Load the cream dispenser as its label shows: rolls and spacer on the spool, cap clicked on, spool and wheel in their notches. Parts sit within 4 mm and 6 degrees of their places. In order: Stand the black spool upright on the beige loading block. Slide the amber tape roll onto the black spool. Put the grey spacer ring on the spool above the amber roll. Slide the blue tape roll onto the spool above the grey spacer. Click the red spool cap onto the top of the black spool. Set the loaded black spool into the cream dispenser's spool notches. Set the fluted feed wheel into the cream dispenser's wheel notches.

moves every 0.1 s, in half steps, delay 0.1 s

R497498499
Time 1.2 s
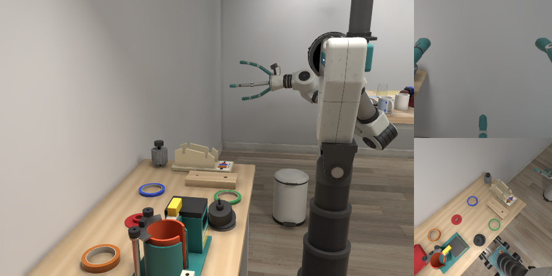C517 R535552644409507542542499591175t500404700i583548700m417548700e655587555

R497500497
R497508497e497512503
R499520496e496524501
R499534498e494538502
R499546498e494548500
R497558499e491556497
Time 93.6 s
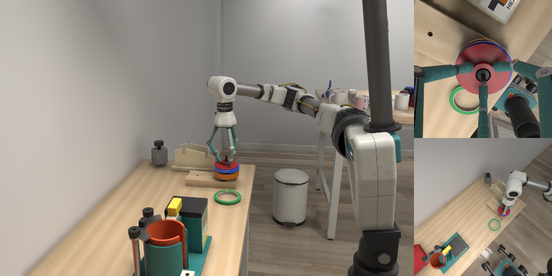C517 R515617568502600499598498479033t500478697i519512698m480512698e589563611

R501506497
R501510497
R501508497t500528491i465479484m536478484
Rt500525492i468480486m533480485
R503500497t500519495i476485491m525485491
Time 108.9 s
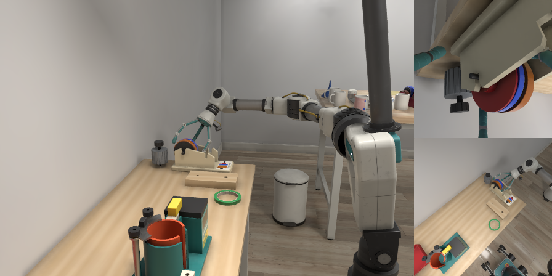C517 R474622620445573459508456411130t500428699i561536699m439536700e597574613

R528416514508502498500t500512500i489493500m510494500
R512398505522504489500t500512500i489494500m510494500e486454496
R491386490536508482500t500511500i495497500m510494500e466432492
R465388476550510473500t500505500i495497500m504497500
R447404466561514468500t500501500i499499500m500499500
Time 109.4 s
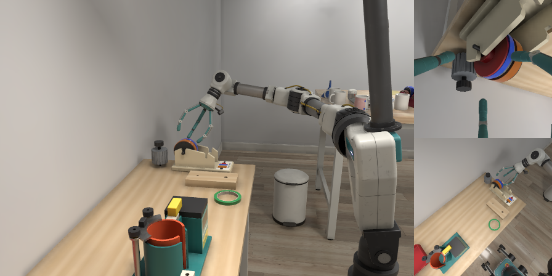C517 R477604622449580470503467406098t500445699i549528699m452528700e597566613

R433424462567516466500t500506500i491495500m506496500
R428442460571516465500t500502500i499499500m502499500
R424462459571516465500t500505500i494497500m506497500
R420478458571516465500t500498500i503502500m499501500
R418494459569516467500
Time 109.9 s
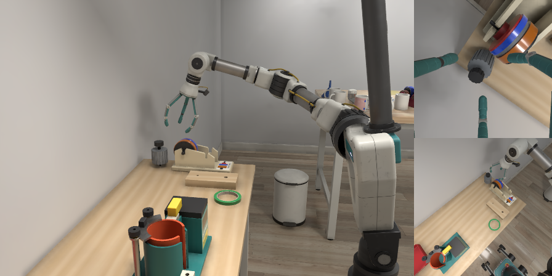C517 R464593618469594515491513401087t500450699i543525699m456525700e576548604

R418508459569514467500
R419524463569514467500
R420542467569514465500m499501500
R429564474566514469500
R440580481560512472500
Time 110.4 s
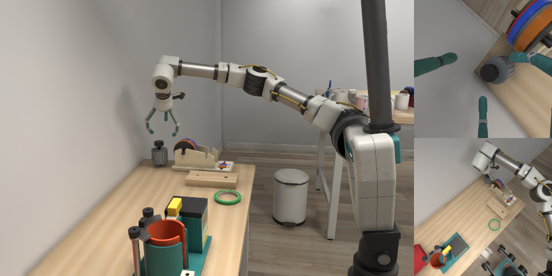C517 R449597614494580560490559420092t500447699i546526699m455526700e547540580

R461582489548508478500
R478570497533506485500
R494544500
R500522500
hold
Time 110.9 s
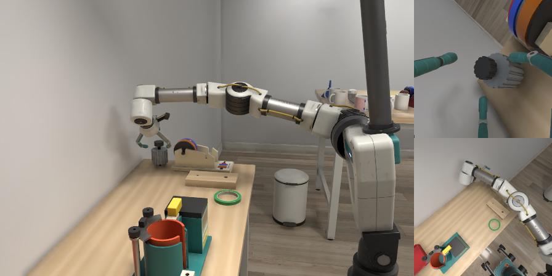C517 R443610614507561579495579439093t500447699i546526699m454526700e528553558

hold
hold
hold
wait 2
R506496498
hold
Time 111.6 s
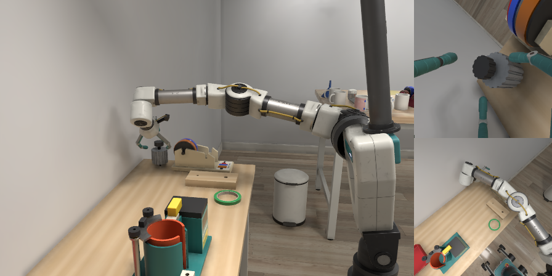C517 R443610614506561579495579439093t500447699i546526699m454526700e528553558

hold
hold
hold
R505512509
R507530521502498499500
R508544531
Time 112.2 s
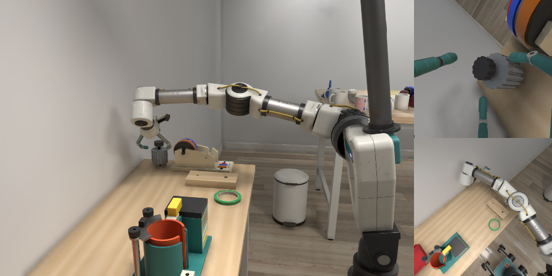C517 R443611615506561579495579439093t500447699i546526699m454526700e528553558

R508546533
R508540531
R508534525t500503500i497498500m502499500
R505524515t500502500m503498500
R503514503t500507500i491495500m509495500
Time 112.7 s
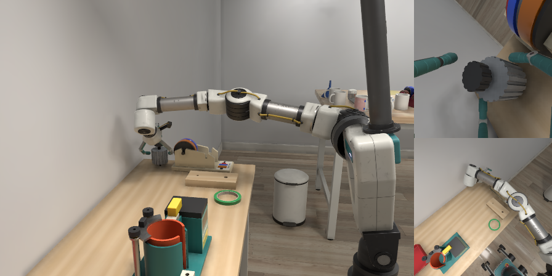C517 R444620622506561579496580440090t500449700i545526699m455526700e528558561

Rt500503500i498499500m503498500
Rt500505500i494497500m505497500
Rt500499500i501501500m500501500
Rt500501500i499500500m501500500
Rt500505499i493497499m507497499
Rt500510499i487493499m513493498
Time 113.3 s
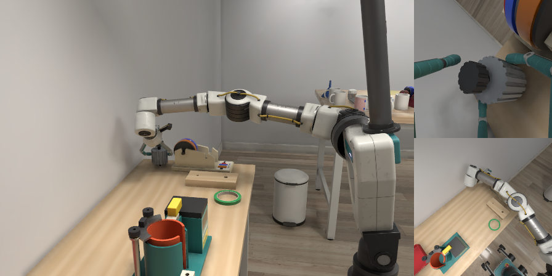C517 R444622622506561579496580440081t500454700i541523699m459523700e528560561

Rt500509499i486493499m514493498
hold
Rt500495501i497502500m504502500
Ri497503500
Ri496503500m505503500
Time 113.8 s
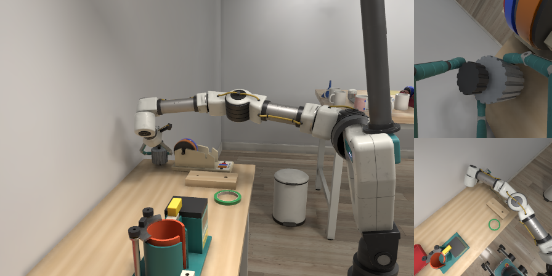C517 R444622622506561579496580440074t500460699i540521700m460521699e528560561

Ri494501500
Rm506500500
R503498497i493500499m507499500
Ri492499499
Rm508499500
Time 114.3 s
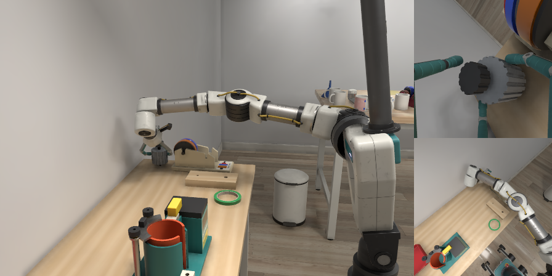C517 R444622622506561579496580440077t500457700i540523700m460523700e528560561

R503486497498500501500i491499499
R505468496499498503500m509498499
R508442498495498504500i490498499m510498499
R514418498490496507500
R525394498479494513500i490497499m511497499
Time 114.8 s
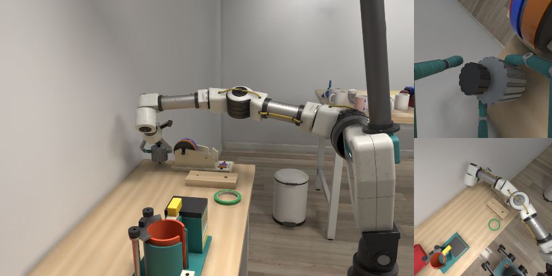C517 R444617622505562578496579438077t500457700i540523700m460523700e529557563

R542378499470490518500i489497499m512497498
R561370500459486523500
R577374498452484528500i488496499m513496498
R585390498447482532500i487496499
R591408496443482533500m513496498e658480613
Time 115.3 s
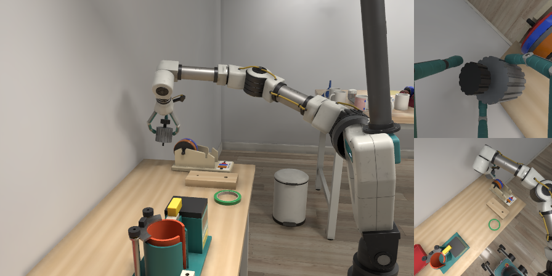C517 R452595621489578561492561421077t500457700i540522700m461522700e547541581

R596426497443480533500i486496499m514496498e657506605
R597440496441480533500
R597456496441480533500i485497498m514497498
R596472497441480533500i484497498m515497498
R596486499443480533500
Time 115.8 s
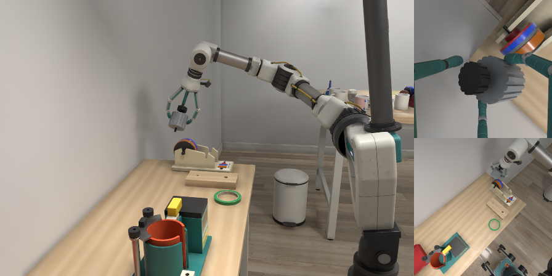C517 R469583619463590523494523403076t500457700i540521700m461521699e579542603

R596498499443480533500i483497498
R594514499443480533500m516497498
R592530498441480533500i482497497
R588554499444482535500i481497497m517497498
R582576499444482535500
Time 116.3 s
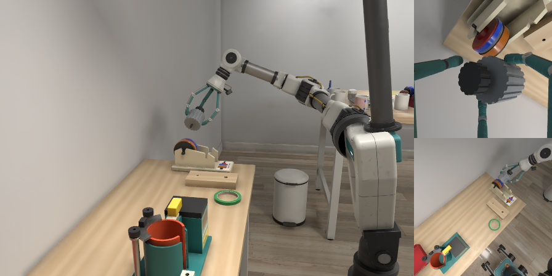C517 R487585616443580482507483402076t500457700i540521700m461521699e607558613

R568592502451484530500i481497497
R551598501459488523500i480497497m518497498
R532590500472492517500
R518574498482494510500i479498497m519497498
R510548499
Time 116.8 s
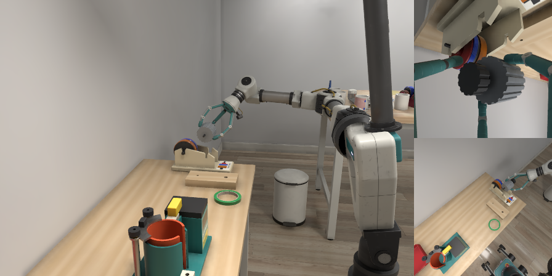C517 R497602615434560455521458412075t500457700i539521700m461522700e627570614

R503524497m520497498
R501508497498500501500i478498497
Rm521497497
Ri477498496
hold
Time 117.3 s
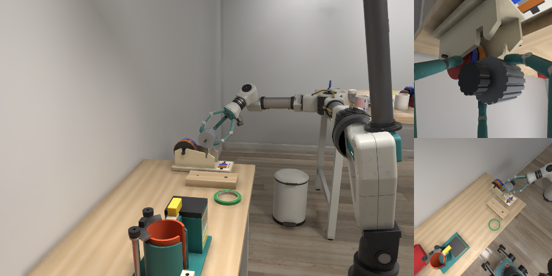C517 R498607615434558453523456413076t500457700i539521700m461522700e629571613

Rm522497497
Ri476498496
R501494496m523496496
hold
Ri475497496m524496496
R501496496
Rm525497496
Ri474497496
hold
R503498497m526496496
R503508497496496501500i473497495
R503516497494494502500m526496495
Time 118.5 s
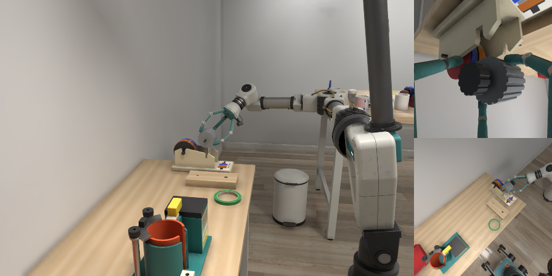C517 R497607615434558453523456413075t500457700i539522700m461522700e629571613

R501522497492492502500i472497495m527496495
R501522497
R501522497m528496495
R501526497i471497495
R501534497
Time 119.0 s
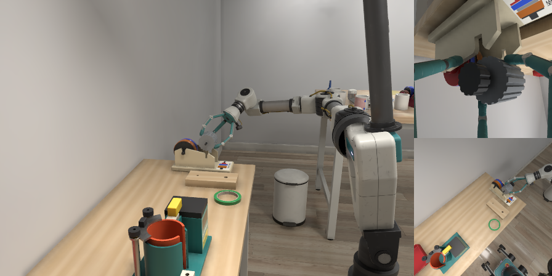C517 R498612615435555448527453416075t500457700i539522700m461521700e627572614

R501544497m529496495
R503552497i470497495
R501552497m529496494
R503550497i470497494m530496494
R501540497i469497494
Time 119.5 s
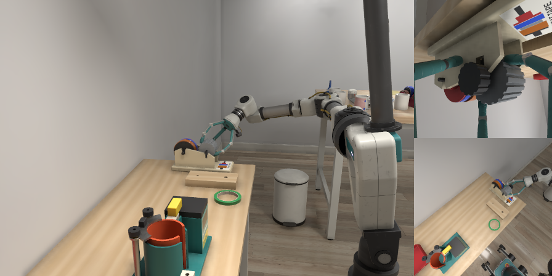C517 R498621615435555448527453416075t500457700i539522700m461522700e627572614

R503526497500500500500
Rm531496494
Ri468496494
R501498497i468496494
Rm532496494
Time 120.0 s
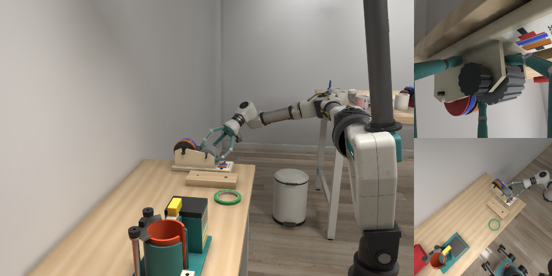C517 R498626615435555448527452416075t500457700i539522700m461522700e626573614

Ri467496494
hold
Rm533496493
R501498497i467495493
Rm534496493
Ri466494493
R501498497m535495493
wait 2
R502498499t500496500i469496494m533497494
R503498501
Rt500491500i474499495m527500495
R503498501t500498500i472497494m530498494
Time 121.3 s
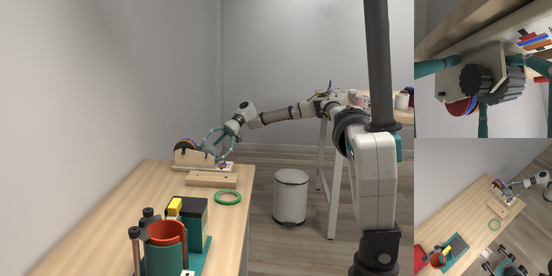C517 R498627615435555448527452416078t500454700i538523699m461523700e626573614

Rt500494500i477500496m525500495
Rt500496500i480500497m523500496
Ri481500497m522500496
Ri483500497m521500497
Ri484500498m520500497
Ri486500498m518500498
Ri487500498m517500498
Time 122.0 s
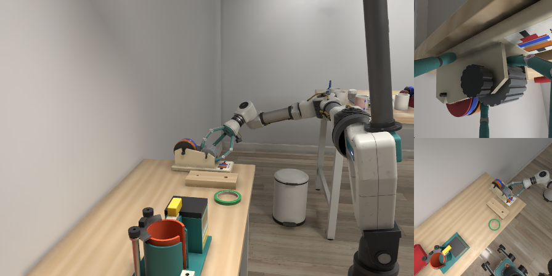C517 R497627615435555448527452416086t500446700i539526699m460526699e626573614

Ri488501498m516500498
Ri490501499m514500498
Ri491501499m513500499
Ri492501499m511500499
Ri494501500m510500499
Ri495501500m509500499
Ri496501500m508500499
Ri498501500m506500500
Ri499501500m505501500
Ri500501500m504501500
Ri501501500m503500500
Ri502501500m502500500
Ri503501500m501500500
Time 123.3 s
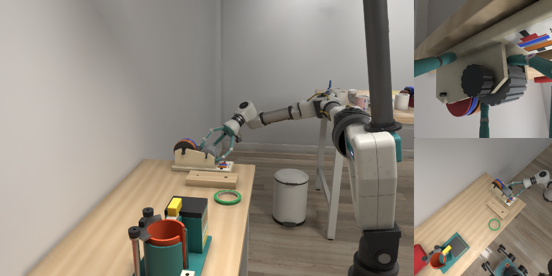C517 R498627615435555448527452416089t500446700i541527699m459527699e626573614

Ri504500500m500501500
Ri504500500m499501500
Rm498501500
Ri502500500m498500500
Rm497500500
Rm497500500
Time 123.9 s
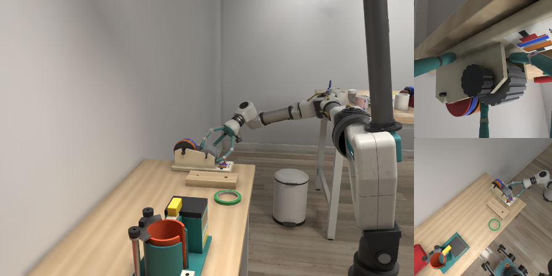C517 R498627615435555448527452416093t500446700i546527699m457528699e626573614

Rm497500500
hold
hold
R515486508
R529474518
R543462530
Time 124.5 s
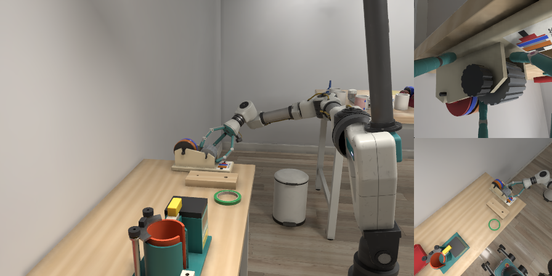C517 R498626616435555448527452416095t500446700i547527699m454527699e626573614

R549454535
R548438533
R545422530
R540408525
R531406519
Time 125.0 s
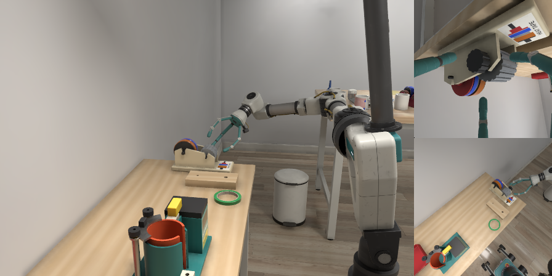C517 R507615623435555448527453416095t500446700i547527699m454527699e632572613

R524416515
R518434511
R513458506
hold
R504488499
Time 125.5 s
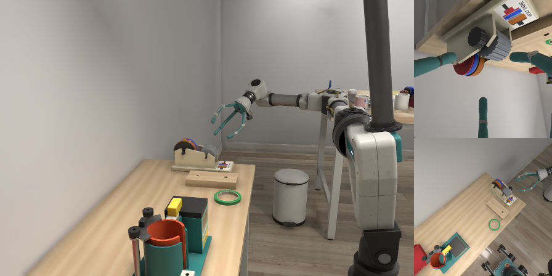C517 R511602626435555448527453416095t500446700i547527699m454527699e633571613

hold
hold
hold
hold
hold
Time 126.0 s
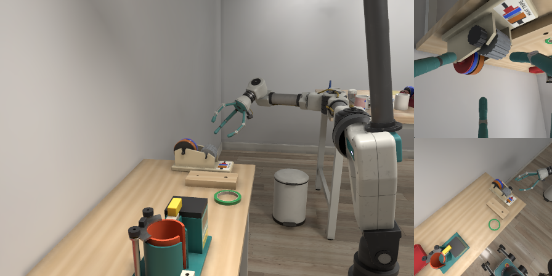C517 R512601627435555448527452416095t500446700i547527699m454527699e633571613

hold
hold
hold
hold
hold
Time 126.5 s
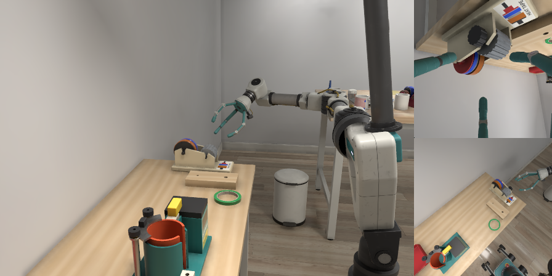C517 R512601627435555448527452416095t500446700i547527699m454527699e633571613

done
